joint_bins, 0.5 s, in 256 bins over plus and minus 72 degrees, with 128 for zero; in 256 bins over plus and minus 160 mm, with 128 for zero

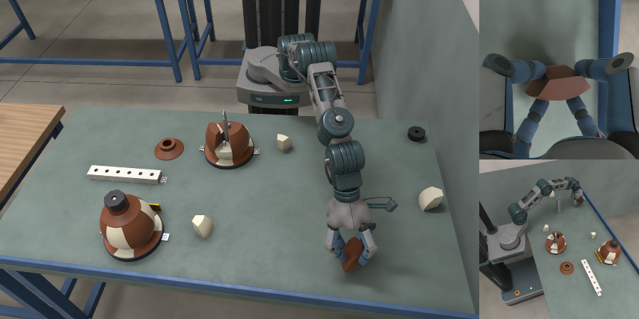R joints -45 31 55 56 -5 44 69, 773 298 914, 38 16 -91, 62 -77 12, 46, tips 0 -37 156, 40 0 157, 0 28 156, -34 0 156. Torso joints 593. Base. Camera 1253 166 1785, -65 -17 -74, -16 98 -9

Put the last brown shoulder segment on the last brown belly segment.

110 164 101 178 121 106 113 49 128 128 128 128 128 128 128 128 128 128 128 128 127 128 128 128
